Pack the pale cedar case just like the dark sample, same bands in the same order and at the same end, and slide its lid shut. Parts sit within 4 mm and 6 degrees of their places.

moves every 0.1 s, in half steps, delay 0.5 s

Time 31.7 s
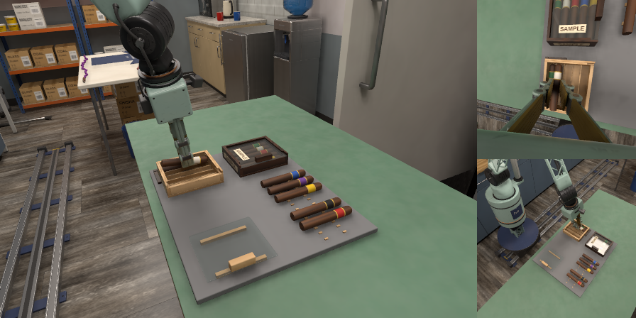C529 R462600432504596529534526410019e398422380

hold
hold
hold
hold
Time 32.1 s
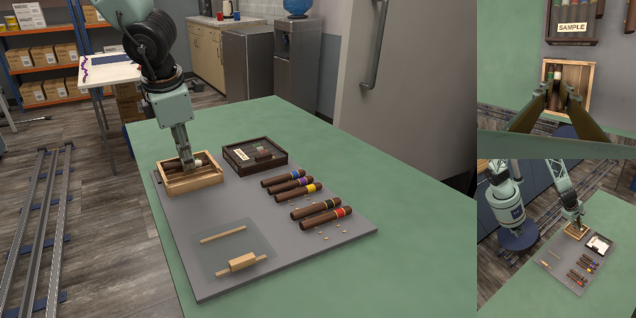C529 R463601432504596529534526410021e399423381

R500494500
R502484499
R502468496
R506456492
R524460479499500498500
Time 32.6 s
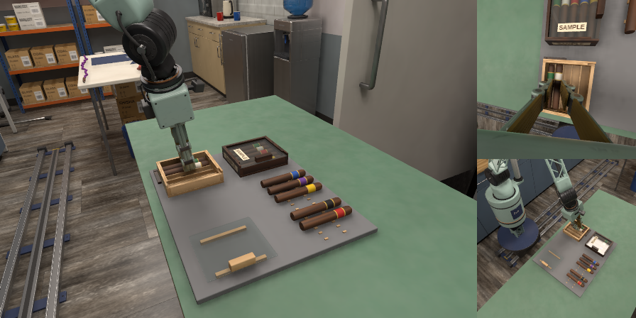C529 R463601432504596529534526410023e399423380

R550472466497502497500
R572484452496502495500
R585492443496502493500
R594498438495502491500
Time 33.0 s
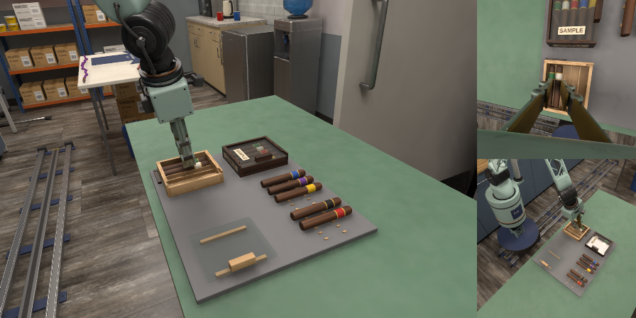C529 R463597432504596529534526410023e397421379

R596498437494502490500
R594500438494502490500
R594502438492500488500
R594504438492500488500
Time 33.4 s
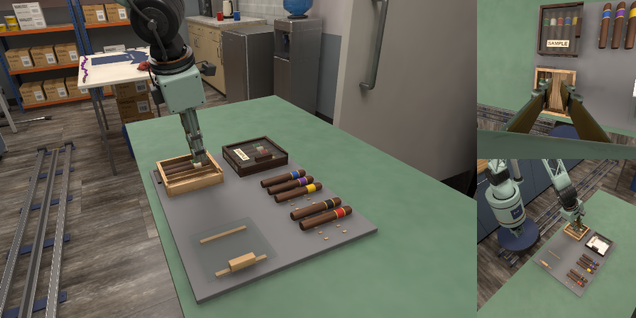C529 R474591423507596527534523409023e396419374

R594506438492502488500
R596508437492502488500
R596510440491500487500
R597512438491500487500
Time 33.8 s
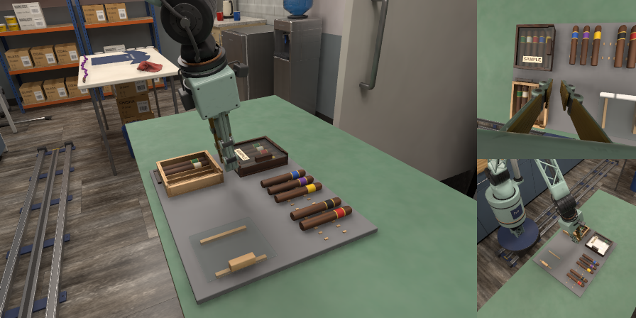C529 R494591410512596524535519408023e404423368

R594514438491500487500
R591516441493500485500
R585514446493500485500
R570512456492500488500
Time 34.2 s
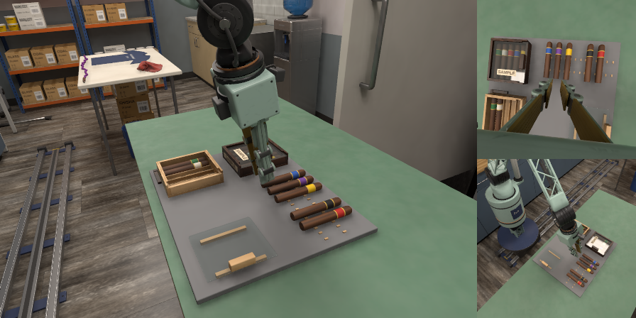C529 R514592397517596520536513408023e413429363

R552510466494500490500
R531506481495502491500
R515504490
hold
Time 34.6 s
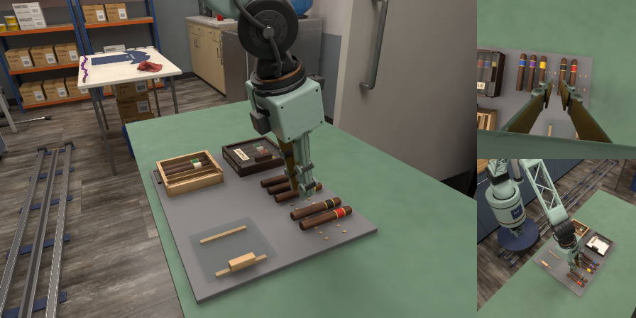C529 R535595382524596515538505408023e425438357

hold
hold
hold
hold
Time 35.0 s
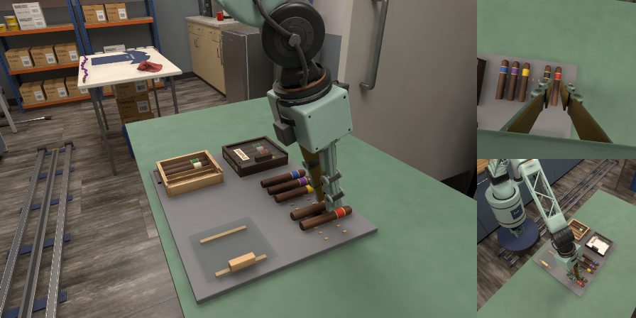C529 R543596377528595513538501408023e428442355

R500506500
R500514500500498500500
R500526500
R500532500
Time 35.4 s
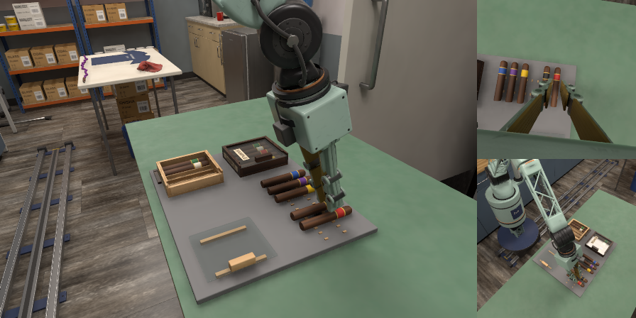C529 R543596377529595512538500407023e428441355

R501532502
R498530501
R498522501
R500512500
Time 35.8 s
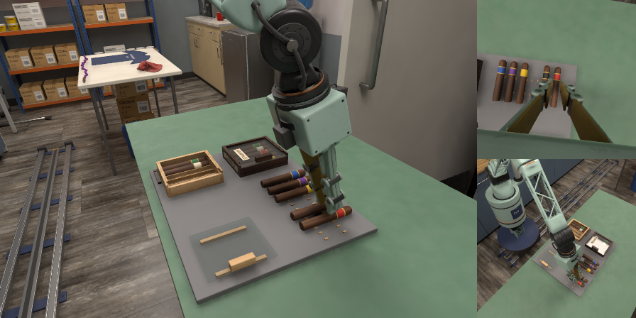C529 R543598377529595512538500408023e428442355

hold
hold
R500500500500500500493
hold
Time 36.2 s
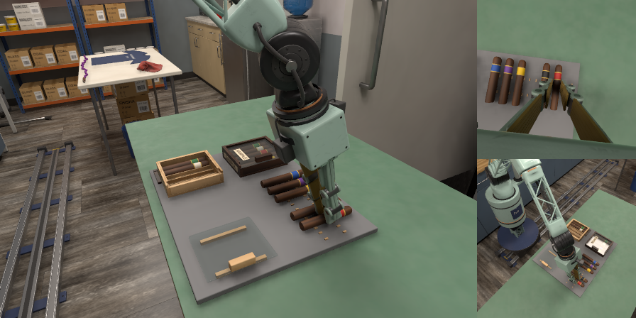C529 R543605377529595512538500408023e431445356

hold
hold
hold
R500502500500500500496
hold
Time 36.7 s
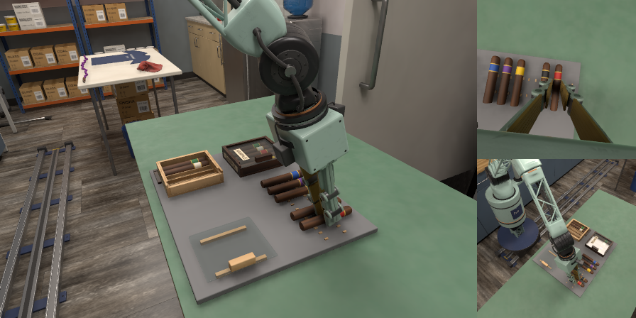C529 R543606377529595512538500408022e432446356

hold
R501492502
R501480502
R500458500
R497442500
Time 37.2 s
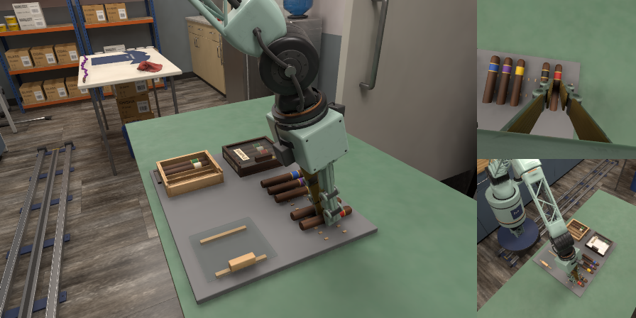C529 R543606377529595512539500408019e432446356

R490434506
R478440514501500504500
R452460530504500507500
R427478544506500508500
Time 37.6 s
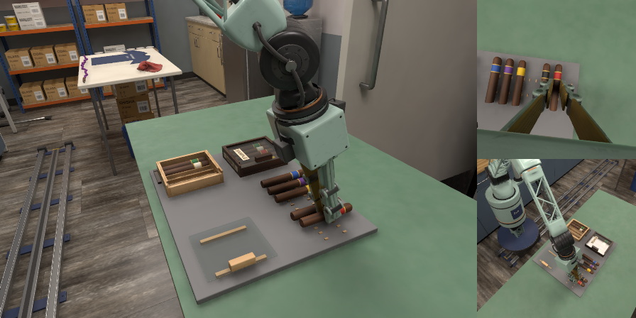C529 R543603377529595512539500408019e431445356

R410490555508502509500
R403492559508502512500
R402496560507500515500
R399498560509498516500
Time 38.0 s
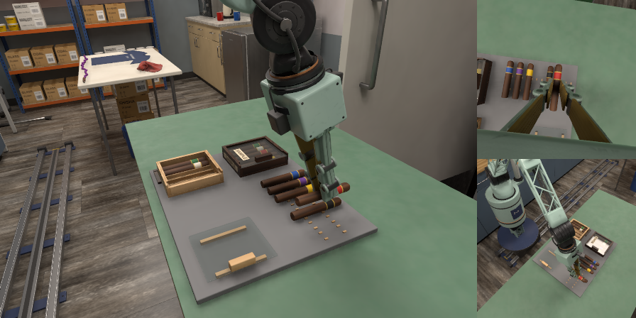C529 R540590379528595513538501408019e425438356

R402500560507500515500
R400502561507500515500
R400504561509498513500
R400506559509498513500
